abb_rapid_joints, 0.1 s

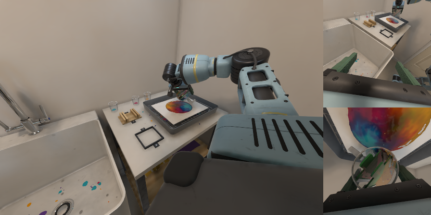R joints 14 113 5 91 -108 94 -89, 406 -705 117, -20 -65 -73, 96 0 -27, 88. L joints 76 30 -17 126 -90 86 -11, 448 86 165, 14 -86 -50, -99 -17 1, 110. Torso joints 332. Base. Head -58 32. Camera 186 -76 405, 46 -72 -52, -84 -54 0
T_ROB_R: MoveAbsJ [14.1,112.8,5.3,91.2,-108.1,93.6,-88.9], vmax, fine, tool0;
T_ROB_R: g_MoveTo 87.6;
T_ROB_L: MoveAbsJ [76.3,29.9,-17.4,125.5,-90.1,86.4,-11.3], vmax, fine, tool0;
T_ROB_L: g_MoveTo 110.0;
Set_torso [331.9];
Set_base [0.0,0.0,0.0];
Set_head [-57.6,31.6];

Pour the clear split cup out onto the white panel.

T_ROB_R: MoveAbsJ [13.6,110.8,9.4,80.7,-96.5,93.0,-101.8], vmax, fine, tool0;
T_ROB_R: g_MoveTo 81.7;
Set_head [-57.4,31.7];
